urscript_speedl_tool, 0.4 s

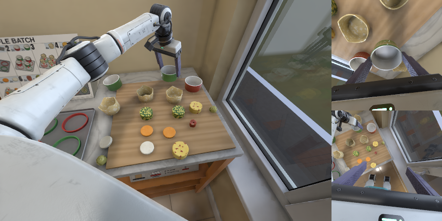R 163 -73 151, 14 94 31, 91 0 -42, 128. L 22 358 602, 15 96 23, -82 0 57, 93. Head 25 48. Camera 463, 0 74 67, 100 0 0

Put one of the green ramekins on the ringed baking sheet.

speedl(in_tool([0.000, 0.000, 0.000, 0.00, 0.00, 0.00]), a=5) # right
rq_move(0) # right
speedl(in_tool([0.155, 0.036, -0.115, 0.17, 0.00, 0.51]), a=5) # left
rq_move(90) # left
set_head([0.00, 0.00])
